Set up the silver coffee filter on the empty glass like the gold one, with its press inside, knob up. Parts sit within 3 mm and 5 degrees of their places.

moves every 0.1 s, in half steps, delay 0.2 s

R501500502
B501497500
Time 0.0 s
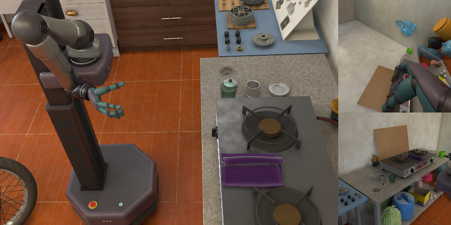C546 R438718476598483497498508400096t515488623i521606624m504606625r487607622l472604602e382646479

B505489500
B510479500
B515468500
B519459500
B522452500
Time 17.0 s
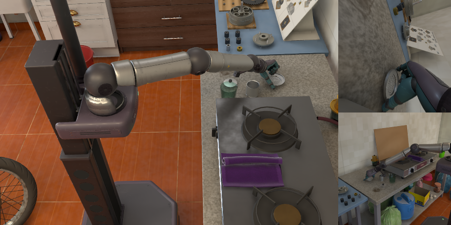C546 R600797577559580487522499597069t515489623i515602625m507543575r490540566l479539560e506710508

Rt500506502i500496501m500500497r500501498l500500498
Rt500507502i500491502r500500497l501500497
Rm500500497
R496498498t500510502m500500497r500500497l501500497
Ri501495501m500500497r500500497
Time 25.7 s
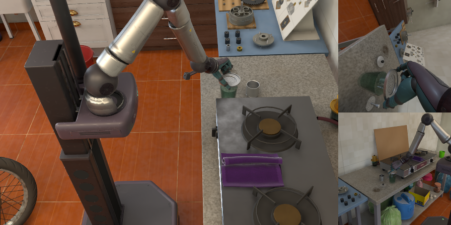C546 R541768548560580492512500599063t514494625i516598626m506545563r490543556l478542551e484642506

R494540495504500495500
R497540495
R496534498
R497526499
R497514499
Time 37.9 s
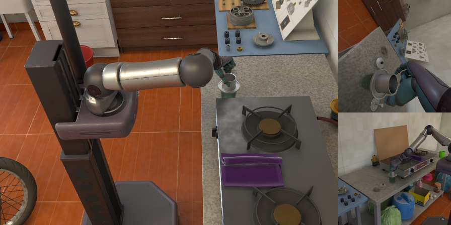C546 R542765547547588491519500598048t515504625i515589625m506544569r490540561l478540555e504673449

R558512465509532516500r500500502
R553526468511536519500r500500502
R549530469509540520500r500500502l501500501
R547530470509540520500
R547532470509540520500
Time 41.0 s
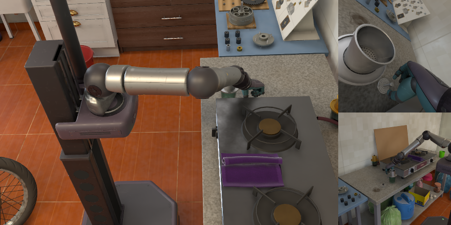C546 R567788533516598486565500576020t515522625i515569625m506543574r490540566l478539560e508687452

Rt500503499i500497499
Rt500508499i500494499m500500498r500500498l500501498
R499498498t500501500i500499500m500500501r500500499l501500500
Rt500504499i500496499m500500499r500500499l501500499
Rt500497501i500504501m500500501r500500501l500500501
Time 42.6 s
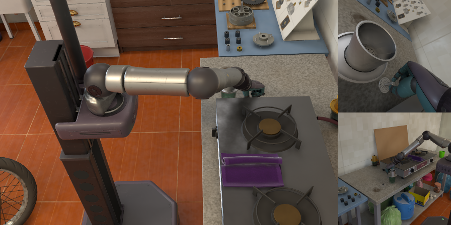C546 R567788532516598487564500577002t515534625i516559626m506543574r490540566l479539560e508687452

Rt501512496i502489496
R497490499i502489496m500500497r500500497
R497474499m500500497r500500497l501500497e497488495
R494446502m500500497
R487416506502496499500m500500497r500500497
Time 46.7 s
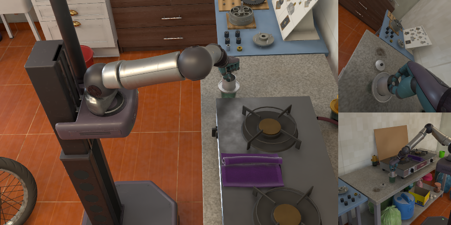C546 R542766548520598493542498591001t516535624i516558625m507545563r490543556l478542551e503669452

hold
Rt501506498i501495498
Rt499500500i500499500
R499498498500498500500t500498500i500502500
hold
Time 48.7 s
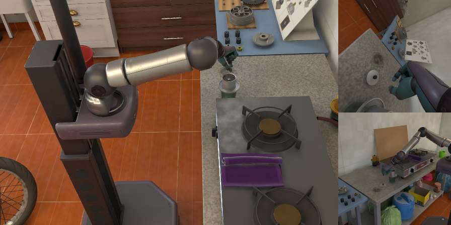C546 R547771571546588490523499597005t515533624i515562625m507543572r490541565l478539559e509676473

R501546516m500501501
R500526510m500501501
hold
hold
hold
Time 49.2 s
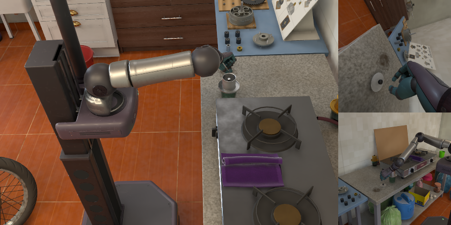C546 R547782576552585490518500598005t515533624i515562625m506544574r490540566l478539559e511688479

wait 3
R498514497t500493500i500507500
R496530498
R496546498
R497552499
R497546499
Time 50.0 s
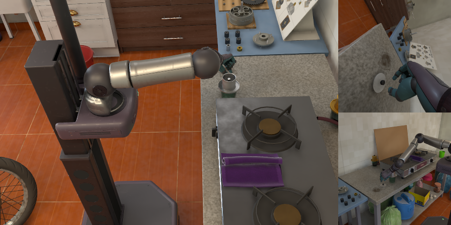C546 R547786576552585491518500598014t515527624i516567625m506544574r490540566l478539559e512691479

R497534499
R499520498
hold
hold
hold
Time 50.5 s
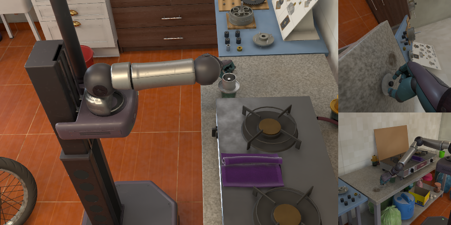C546 R547794576552585491518500598016t515526624i516568625m506544574r490540566l478539559e512699480

hold
Rt500505500i499496500
R498496497500498500500
Rt500505500i500496500
Rt500504500i500495500
R497498499t500503500i501495500
Rt500504500i500495500
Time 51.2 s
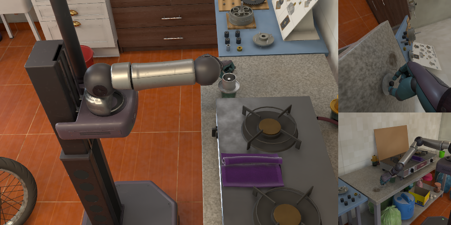C546 R547794576552585491517500599009t515530624i515565625m506544574r490540566l478539559e512698480

Rt500504500i501495500
Rt500501500i500498500
Rt501504498i501494498m500500499
R498496497t501509497i501491496m500500497r500500497l501500497
R498482497t501511496i502489496
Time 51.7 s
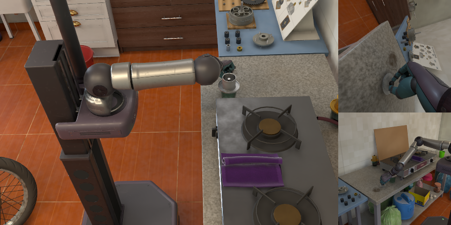C546 R547794576552585491517500599004t515533625i516560626m506544574r490540566l478539559e512698480

R498462494i502491497m500500497r500500497
R497430488t501512497i502491497m500500497r500500497l501500498
R495402479t501511497i501490497m500500497l501500498
R493380468500498500500m500500497r500500497l500500498
R490368461500496500500m500500497r500500497l500500498
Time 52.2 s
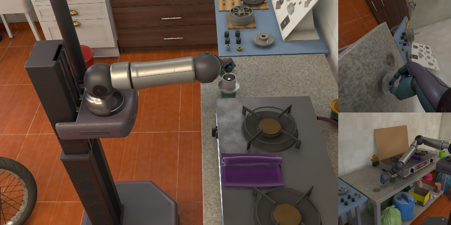C546 R547789576552585491517500599003t515534624i516559625m506544571r490540562l479539556e512694479

R487366453500496500500
R487370446500496500500m500500497r500501498l500501498
R484386431500496500500
R481408416500496500500m500500497r500501498l500501498
R479442410
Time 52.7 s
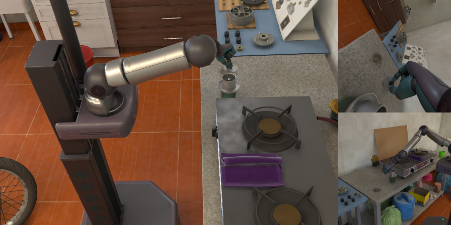C546 R545760566553584493514500599003t515534624i516559625m506544566r490540558l479540553e504664467

R480474414498498501500
R485498433m500501499r499502499l500501499
R489510452
R492510471
hold
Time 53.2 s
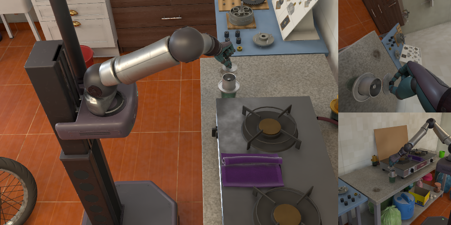C546 R542751551553585493513500599003t515534624i516559625m506544564r490541556l478541551e497655456

hold
hold
R497498499
hold
hold
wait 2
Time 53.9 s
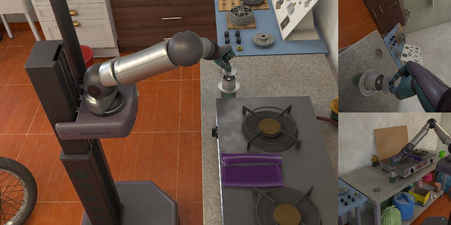C546 R542752548553585493512500599004t515534624i516559625m506545563r490542556l478542551e497656453

hold
R499512498
R499526498
R499536498
R499536498
R499530498
R499522498
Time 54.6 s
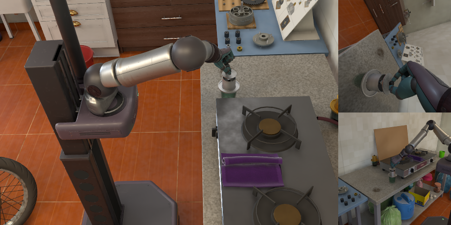C546 R542757548553585493512500599004t515534624i516559625m506545563r490542556l478542551e499660452

R499512498
hold
hold
hold
hold
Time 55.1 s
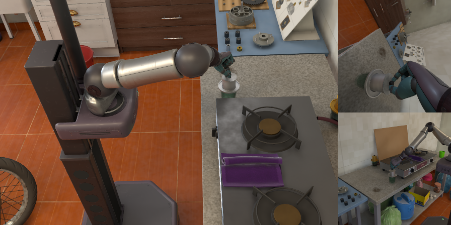C546 R542761548553585493512500599004t515534624i516559625m506545563r490542556l478542551e501665452

R497500499502498499500t501505499i501495499
Rt500501500i500499500
Rt500498500i500502500
R498498497t500496500i499504500
Rt500489500i499511500m500500502r500499502l500499501
Rt500486500i499514500m500499506r500497503l501498505
R499486498t500490500i500510500m500499504r500499506l500499504
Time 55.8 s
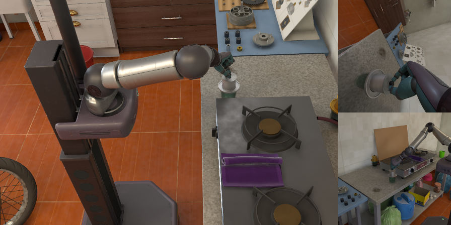C546 R542761548553584494512500599007t515532624i515561626m506545563r490542556l478542551e501666451

R496472498m500499507r500499504l501498504
R488450501m500500505r500500503l500499505
R475432503m500500505r500500502l501499504
R455424504m500500503r500500502
R436426505r500500502
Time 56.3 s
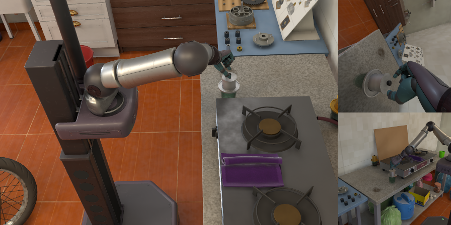C546 R541757548553584494512500599025t515519624i515574626m506544571r490540562l478539556e500662451

R431436506r500500502l500500501
R436448505r500500502
R449462503r500500502
R462472502
R477484501
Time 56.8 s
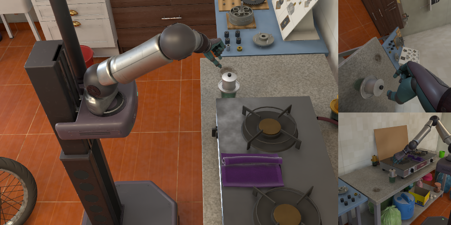C546 R529742550553584494512499599025t515519624i515574626m506544574r490540565l478539560e490646452

hold
hold
hold
hold
hold
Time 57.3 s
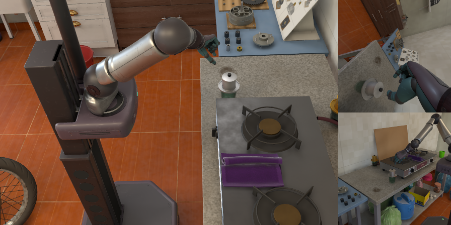C546 R526739550553584494512500599025t515519624i515574626m506544574r490540566l478539560e488644453

hold
hold
hold
hold
hold
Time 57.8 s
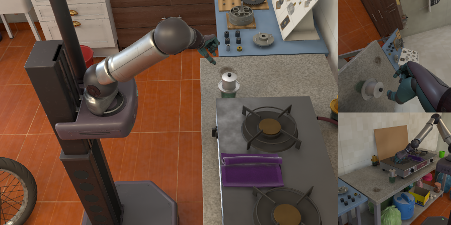C546 R526740550553584494512500599025t515519624i515574626m506544574r490540566l478539560e488644453

hold
hold
hold
hold
hold
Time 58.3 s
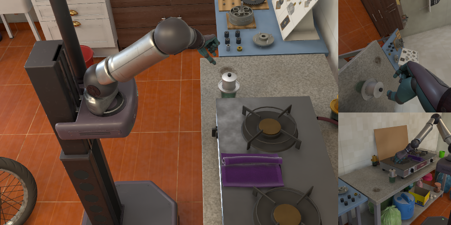C546 R526740550553584494512500599025t515519624i515574626m506544574r490540566l478539560e488644453

done
